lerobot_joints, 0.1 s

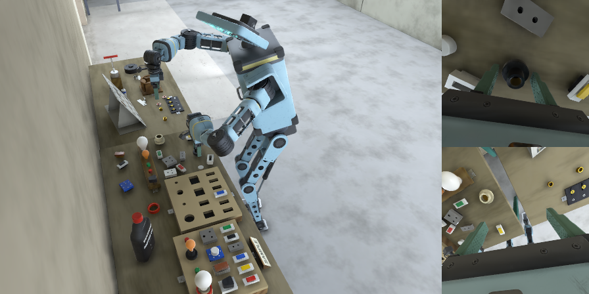R joints 115 16 -94 72 -82 91 -124, 558 -78 267, 1 0 -100, 0 -100 0, 110. L joints 77 45 -90 118 62 -81 89, 362 183 30, 1 0 -100, 24 -97 0, 60. Torso joints 480. Base. Camera 368 1680 1258, -7 -77 -63, -99 11 -2
{"right_j1.pos": 114.8, "right_j2.pos": 16.0, "right_j3.pos": -94.2, "right_j4.pos": 71.9, "right_j5.pos": -82.2, "right_j6.pos": 90.6, "right_j7.pos": -124.4, "right_grip.pos": 100, "left_j1.pos": 77.3, "left_j2.pos": 45.3, "left_j3.pos": -90.3, "left_j4.pos": 118.1, "left_j5.pos": 61.6, "left_j6.pos": -81.4, "left_j7.pos": 88.7, "left_grip.pos": 54, "t1.pos": 479.7, "forward.pos": 0.0, "left.pos": 0.0, "turn_left.pos": 0.0}

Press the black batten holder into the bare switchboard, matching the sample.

{"right_j1.pos": 114.7, "right_j2.pos": 16.0, "right_j3.pos": -94.2, "right_j4.pos": 71.9, "right_j5.pos": -82.2, "right_j6.pos": 90.6, "right_j7.pos": -124.4, "right_grip.pos": 100, "left_j1.pos": 77.3, "left_j2.pos": 45.3, "left_j3.pos": -90.3, "left_j4.pos": 118.1, "left_j5.pos": 61.7, "left_j6.pos": -81.5, "left_j7.pos": 88.7, "left_grip.pos": 18, "t1.pos": 479.7, "forward.pos": 0.0, "left.pos": 0.0, "turn_left.pos": 0.0}
